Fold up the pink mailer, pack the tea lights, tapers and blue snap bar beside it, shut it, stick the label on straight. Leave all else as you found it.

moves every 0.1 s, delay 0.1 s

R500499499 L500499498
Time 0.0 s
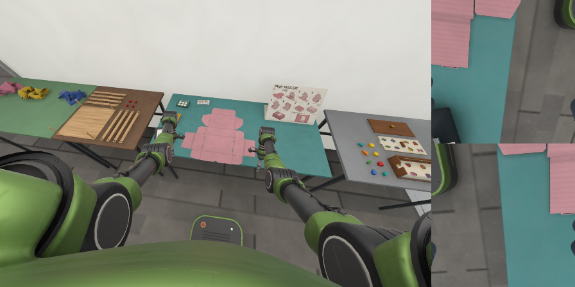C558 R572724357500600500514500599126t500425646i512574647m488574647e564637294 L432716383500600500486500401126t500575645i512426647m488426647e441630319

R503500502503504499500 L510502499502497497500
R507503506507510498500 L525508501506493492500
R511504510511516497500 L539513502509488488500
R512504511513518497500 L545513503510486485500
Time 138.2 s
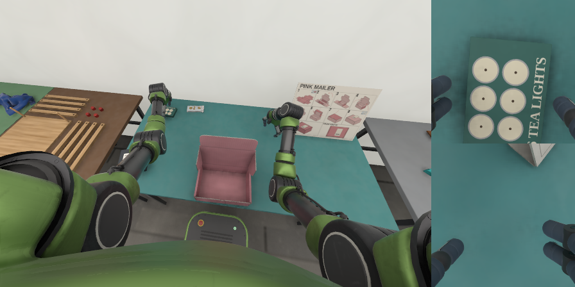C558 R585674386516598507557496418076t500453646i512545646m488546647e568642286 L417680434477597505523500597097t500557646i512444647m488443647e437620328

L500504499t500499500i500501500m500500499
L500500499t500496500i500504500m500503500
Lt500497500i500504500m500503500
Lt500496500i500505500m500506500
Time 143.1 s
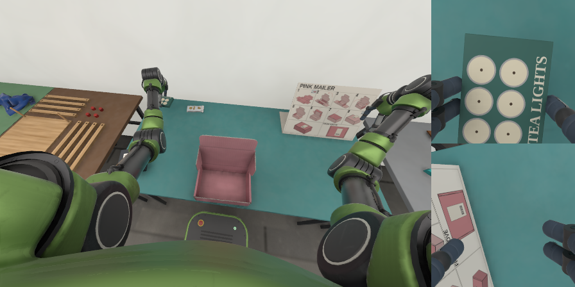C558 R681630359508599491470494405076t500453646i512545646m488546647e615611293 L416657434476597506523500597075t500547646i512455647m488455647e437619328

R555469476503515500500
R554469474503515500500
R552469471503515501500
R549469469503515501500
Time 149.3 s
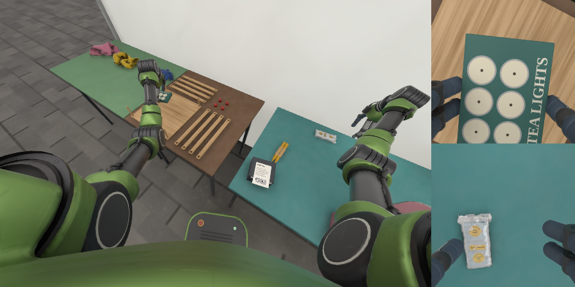C558 R682651366497599486461486409076t500453646i512545646m488546647e617604297 L416648434477597506523500597075t500547646i512455647m488455647e436616330

R472540535511505497500
R478529529510507498500
R484519520508506499500
R492509509
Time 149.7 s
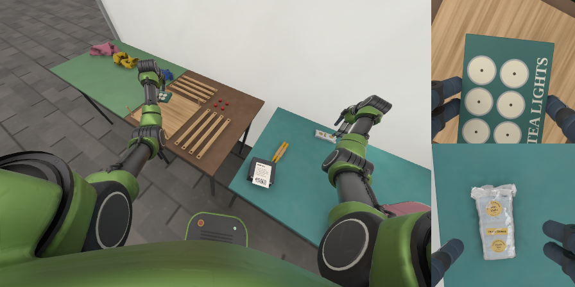C558 R674663377500600496457496410076t500453646i512545646m488546647e609612298 L416648434477597506523500597075t500547646i512455647m488455647e436616330

R496503503
hold
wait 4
R500499499 L500498499
hold
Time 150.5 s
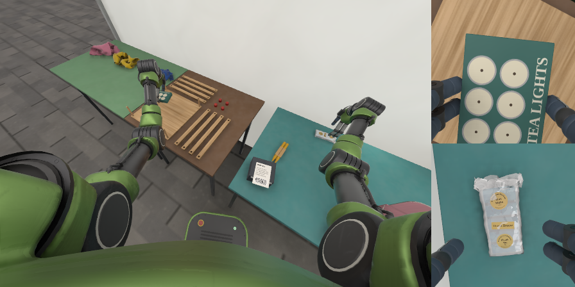C558 R672666380501600500454500411076t500453646i512545646m488546647e608613298 L416648434477597506523500597075t500547646i512455647m488455647e436616330

hold
R500498498 L500499499
hold
hold
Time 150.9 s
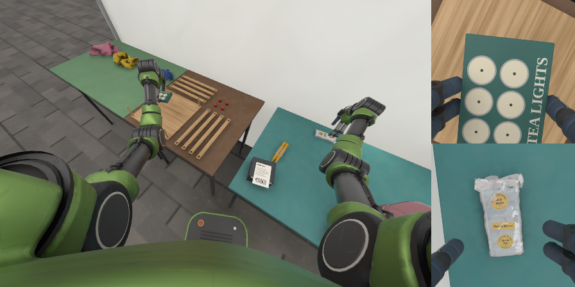C558 R673666380501600500454500411076t500453646i512545646m488546647e608613298 L416648434477597506523500597075t500547646i512455647m488455647e436616330

R500514499500498500500
R501529500500497500500i500499500m500499500
R501538500500497500500t500504500i500497500m500497500
R500535500t500503500
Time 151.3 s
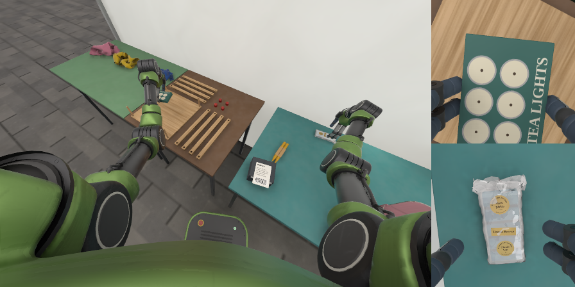C558 R673672380500600499456500410076t500453646i512545646m488546647e608612298 L416648434477597506523500597075t500547646i512455647m488455647e436616330

R499527499501499500500t500504500i500496500m500495500
R499519498t500503500i500497500m500497500
R499510498i500498500
Rt500503500i500497500m500498500
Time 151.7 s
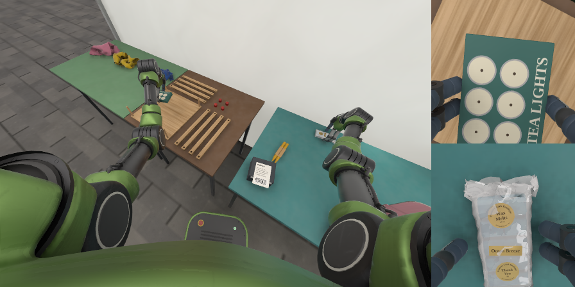C558 R673681380500600500457500410067t500457646i512542646m488542647e609610299 L416648434477597506523500597075t500547646i512455647m488455647e436616330

Rt500501500i500499500m500499500
hold
Rt500504500i500496500m500496500
Rt500505500i500495500m500495500
Ri500495500m500495500
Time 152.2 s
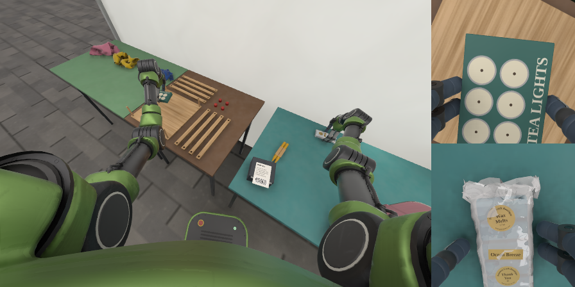C558 R673682380500600500457500410064t500459646i512540646m488541647e610610299 L416648434477597506523500597075t500547646i512455647m488455647e436616330

Rt500505500i500495500m500495500
Rt500505500i500495500m500495500
Rt500505500i500495500m500495500
Rt500506500i500495500m500495500
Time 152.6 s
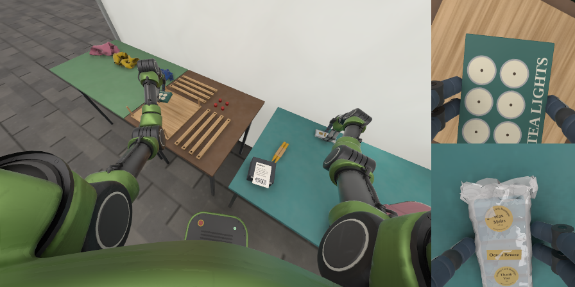C558 R673682380500600500457500410051t500466646i512534647m488534647e610610299 L416648434477597506523500597075t500547646i512455647m488455647e436616330

Rt500501500i500501500m500499500
Rt500504499i500498500m500498500
Rt500507498i500495499m500495499
R499497499t500510498i500492499m500493499
R499489499t500509498
R499480499i500491498m500492498
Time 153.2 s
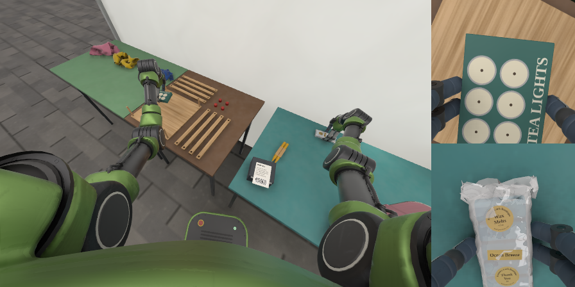C558 R673682380500600500457500410048t500468645i512533647m488533647e610610299 L416648434477597506523500597075t500547646i512455647m488455647e436616330

R499469498
R499463498
R498468498
R498477498
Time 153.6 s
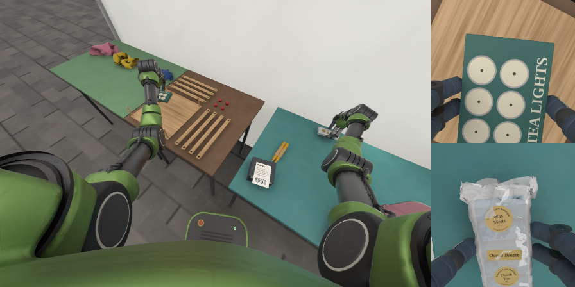C558 R673674380501600500457501410048t500468645i512532646m488532646e609612298 L416648434477597506523500597075t500547646i512455647m488455647e436616330

hold
hold
hold
R500498499
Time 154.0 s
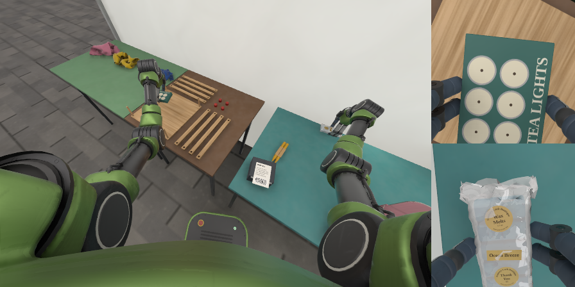C558 R673668380500600500457500410048t500468645i512532646m488532646e608612298 L416648434477597506523500597075t500547646i512455647m488455647e436616330

hold
hold
R477499496500496500500
R455499493500493501500
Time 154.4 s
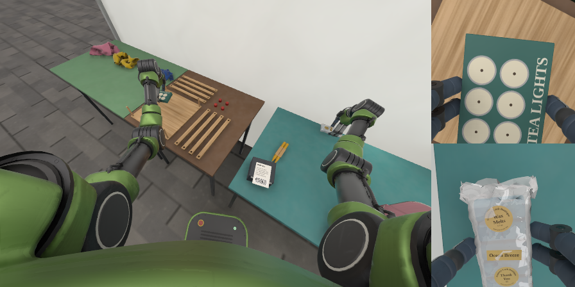C558 R673668380500600500457500410048t500468645i512532646m488532646e609612298 L416648434477597506523500597075t500547646i512455647m488455647e436616330

R436499492500490502500
R432497493499489502500
R431495495499489502500
R432494495498488502500
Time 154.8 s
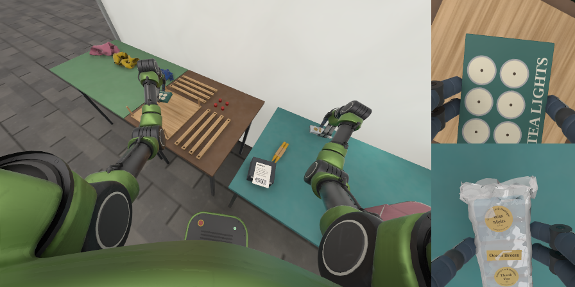C558 R653668378499600500468500405047t500468645i512532646m488532646e599625293 L416648434477597506523500597075t500547646i512455647m488455647e436616330

R433493495498488502500
R433492495498487502500
R432491494498487501500
R433490493498487501500
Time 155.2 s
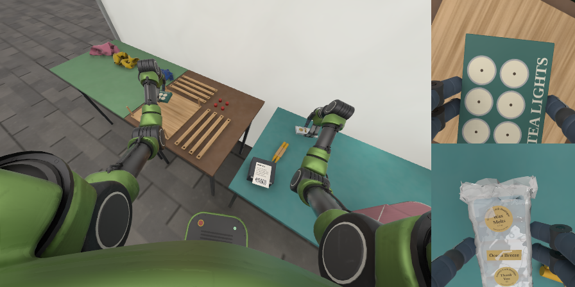C558 R630666377498600498481498402047t500468645i512532646m488532646e588634290 L416648434477597506523500597075t500547646i512455647m488455647e436616330

R433490492498487501500
R434489491499487502500
R434489489499487501500
R435488488499486501500
